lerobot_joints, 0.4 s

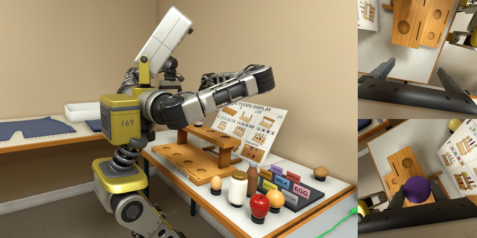R joints 115 27 -97 117 -77 55 17, 355 50 220, 13 49 -86, 97 -26 0, 58. L joints 119 64 -85 129 -59 105 -21, 290 230 261, -1 0 -100, -100 1 1, 110. Torso joints 337. Base. Camera -331 -823 462, 53 81 -24, 84 -54 3
{"right_j1.pos": 114.6, "right_j2.pos": 26.6, "right_j3.pos": -96.7, "right_j4.pos": 117.4, "right_j5.pos": -76.6, "right_j6.pos": 54.9, "right_j7.pos": 16.5, "right_grip.pos": 53, "left_j1.pos": 119.3, "left_j2.pos": 64.2, "left_j3.pos": -85.4, "left_j4.pos": 128.9, "left_j5.pos": -59.5, "left_j6.pos": 105.4, "left_j7.pos": -20.9, "left_grip.pos": 100, "t1.pos": 336.7, "forward.pos": 0.0, "left.pos": 0.0, "turn_left.pos": 0.0}

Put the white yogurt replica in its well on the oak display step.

{"right_j1.pos": 114.2, "right_j2.pos": 26.4, "right_j3.pos": -97.2, "right_j4.pos": 117.5, "right_j5.pos": -77.4, "right_j6.pos": 54.5, "right_j7.pos": 16.8, "right_grip.pos": 49, "left_j1.pos": 119.3, "left_j2.pos": 64.2, "left_j3.pos": -85.4, "left_j4.pos": 128.9, "left_j5.pos": -59.5, "left_j6.pos": 105.4, "left_j7.pos": -20.9, "left_grip.pos": 100, "t1.pos": 336.7, "forward.pos": -0.2, "left.pos": -0.1, "turn_left.pos": 0.0}
